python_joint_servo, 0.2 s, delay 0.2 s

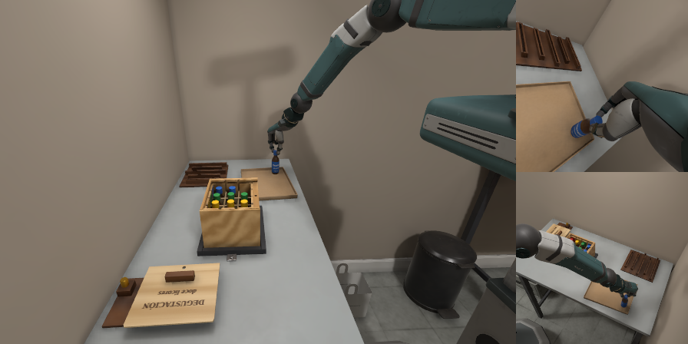R joints -34 73 67 4 0, 636 413 908, 0 0 -100, 83 56 0, 7, tips 15 31 124, 16 61 126, 7 44 72. Torso joints 810. Base. Camera -320 537 1254, 91 -5 -42, -6 -100 -1
arm.servo_j([-0.600, 1.266, 1.161, 0.071, 0.002])
arm.gripper.move(0.007)
arm.move_thumb(0.015, 0.031, 0.124)
arm.move_index(0.016, 0.061, 0.126)
arm.move_middle(0.007, 0.044, 0.072)
torso.move(0.810)
base.move(0.000, 0.000, 0.000)

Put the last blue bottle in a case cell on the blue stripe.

arm.servo_j([-0.610, 1.209, 1.219, 0.072, 0.003])
arm.gripper.move(0.000)
arm.move_thumb(0.016, 0.037, 0.124)
arm.move_index(0.016, 0.055, 0.125)
arm.move_middle(0.007, 0.044, 0.068)
